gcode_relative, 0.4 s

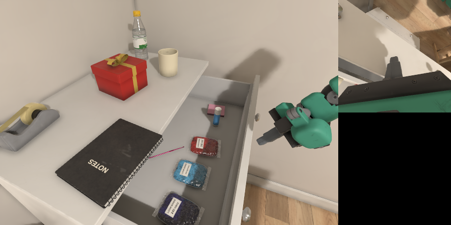R 413 -355 124, 51 0 -86, -62 69 -36, 0. Camera 504 104 536, 33 -71 -62, -91 -41 -2

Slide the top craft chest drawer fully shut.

G91 G1 X26.0 Y0.1 Z-3.7
